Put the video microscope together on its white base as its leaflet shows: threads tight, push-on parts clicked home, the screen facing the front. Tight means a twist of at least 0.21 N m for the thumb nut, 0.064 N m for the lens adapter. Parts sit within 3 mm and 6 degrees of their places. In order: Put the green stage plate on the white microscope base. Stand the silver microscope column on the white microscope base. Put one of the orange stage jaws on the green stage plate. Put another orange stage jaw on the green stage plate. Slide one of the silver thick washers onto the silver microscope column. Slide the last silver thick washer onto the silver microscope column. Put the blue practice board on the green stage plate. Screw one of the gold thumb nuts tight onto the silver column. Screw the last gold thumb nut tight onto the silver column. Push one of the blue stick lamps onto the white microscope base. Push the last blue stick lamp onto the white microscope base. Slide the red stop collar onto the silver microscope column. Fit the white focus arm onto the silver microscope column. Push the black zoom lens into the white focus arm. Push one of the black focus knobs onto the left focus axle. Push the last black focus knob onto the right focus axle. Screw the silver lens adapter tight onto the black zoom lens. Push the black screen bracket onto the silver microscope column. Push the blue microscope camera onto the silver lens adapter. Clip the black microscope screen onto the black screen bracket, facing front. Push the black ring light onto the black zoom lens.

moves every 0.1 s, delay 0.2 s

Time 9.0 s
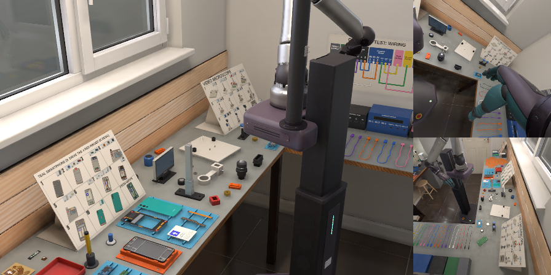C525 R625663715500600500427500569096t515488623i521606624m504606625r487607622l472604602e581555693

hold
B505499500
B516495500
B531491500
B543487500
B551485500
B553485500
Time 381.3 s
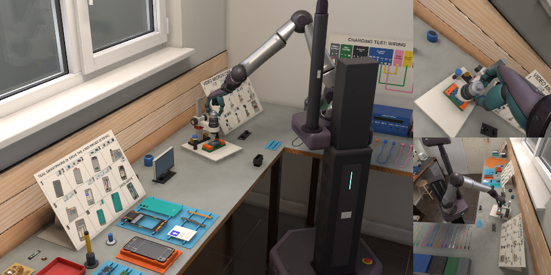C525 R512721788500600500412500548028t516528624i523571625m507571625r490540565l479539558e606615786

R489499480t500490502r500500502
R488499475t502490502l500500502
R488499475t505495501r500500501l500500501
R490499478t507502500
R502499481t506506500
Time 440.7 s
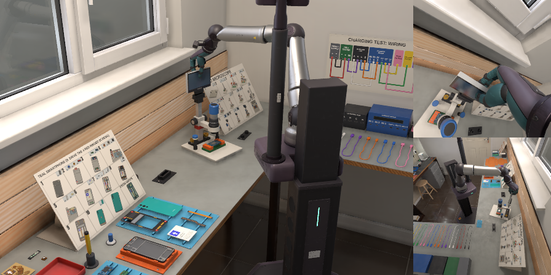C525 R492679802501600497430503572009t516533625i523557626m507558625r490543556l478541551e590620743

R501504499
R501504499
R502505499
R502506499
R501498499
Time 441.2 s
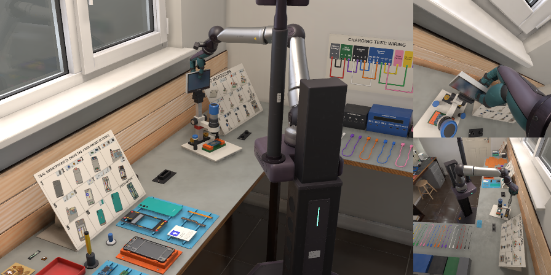C525 R491680802500600497430503571009t516533624i523557625m506558625r490543556l478541551e591620744

hold
hold
hold
hold
hold
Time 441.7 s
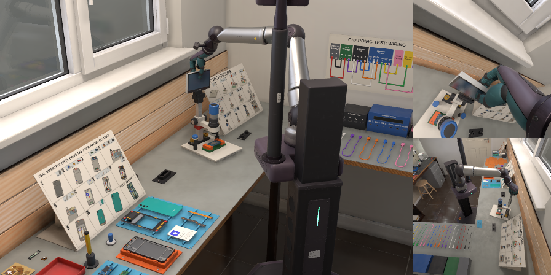C525 R491680802501600496430503571009t516533624i523557625m506558625r490543556l478541551e591621744

R502495499
R502492499
hold
hold
R501497499
hold
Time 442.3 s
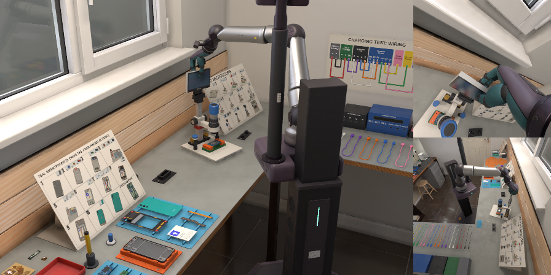C525 R491679802501600496430503571009t516533624i523557625m506558625r490543556l478541551e591620743

hold
R501498499501500500500
R501498499502499498500
R501499499
R501502499502499498500
R501504499
R501505498t502517494m500494497
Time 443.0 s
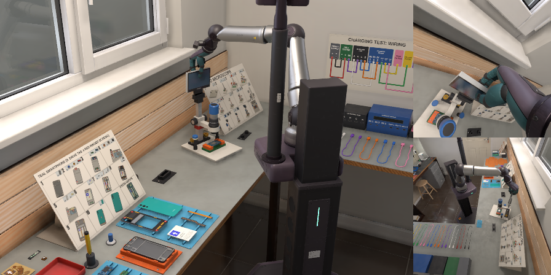C525 R491678802502600498429503571009t516533624i523557625m506558625r490543556l478541551e590620743

R501504498
R501504499
R502505499
R501505499
R501505499
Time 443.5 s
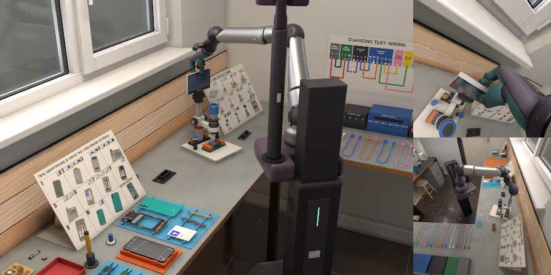C525 R491681802503600499429503570009t515533624i523557625m506558625r490543556l478541551e590620744

R501504499
R501503499
hold
R502500499
hold
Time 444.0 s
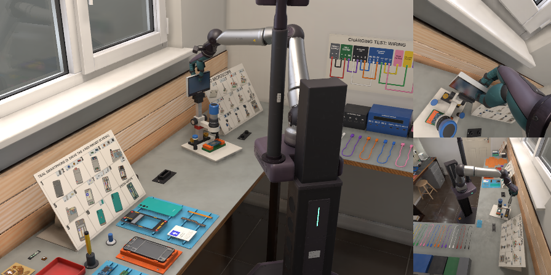C525 R491683802503600499429503570009t515533624i523557625m506558625r490543556l478541551e590621744

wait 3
Rt502513496i499491497m500496498
Rt501504499i500497499m500498499
R501498499t500499500i500501500m500501500
R501497499t500497500i500503500m500503500
R501493499t500495500i500505500m500505500
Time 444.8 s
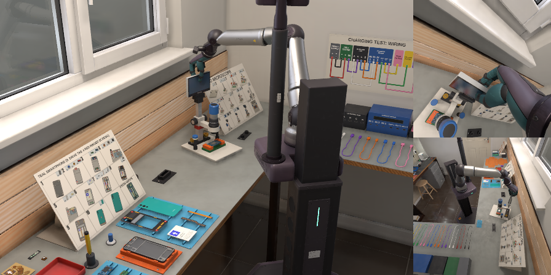C525 R491684802503600499429503570011t516532625i524557626m507558625r490543556l478541551e590621744

R501487499t500493500i499509500m500508500r500498504l500500503
R501475498t500497500i499507500m500506500r500499503l500499503
R499465496i500504500r500498506l501498506
R495465490r500499504
R490472485r500500504l500500503e490493491
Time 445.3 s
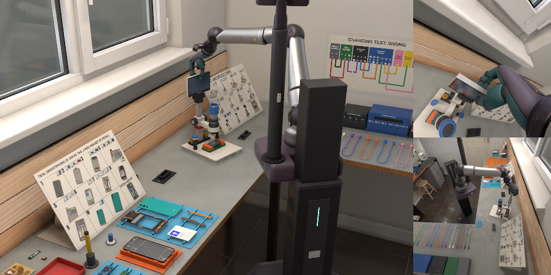C525 R491678802503600499429503570026t515526625i523567626m507566625r490542559l478541554e590620743

R489482484r500500502l500500502
R491489487r500500502
Rr500500502
Rr500500502l500500501
Rr500499501
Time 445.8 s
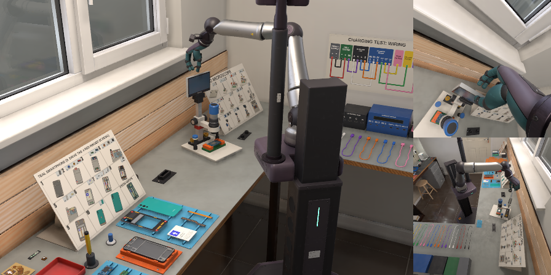C525 R487669797503600499429503570026t516526625i524567626m507567625r490541564l479539559e587618740

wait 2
Rt500499500i500502500m500499500
Rt499491501i499511502m499493496
Rt499478502i497525502m498481478
Rt500468499i494529499m499480463
Rt501472497i495525496m502489461
Ri495514496m502496474
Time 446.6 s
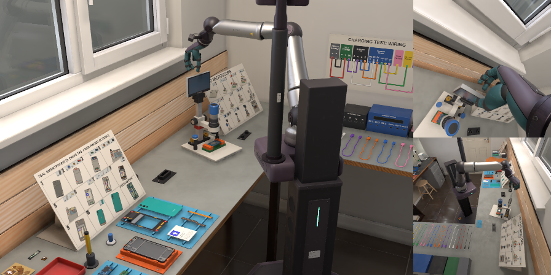C525 R487669796503600499429503570043t515511627i522587628m504551609r490540566l478539560e587618740

Rm500499489
Rm500499495
hold
Rm500500499
R501496498t499506501i499493502
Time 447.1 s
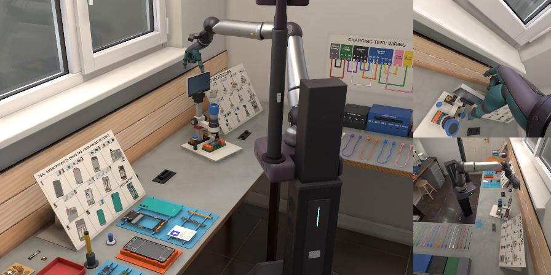C525 R487669796503600499429503570071t516488623i516606624m506544574r490540566l478539560e587618740

R501490497t499510502i499488503m500500499r500500499l501500499
R497489491499502502500t500505501i500494501m500499500r499500500l501500500
R490499476496506504500t500508501i500492501m500500499r500500499l500500499
R483512462494509507500t500501500i500501500m500500501r500500501l500500501
R478521452493511508500t500507501i500494501m500500499r500500499l500500499
R476525448493512509500t500498499i500503499m500500501r500500501l500500501
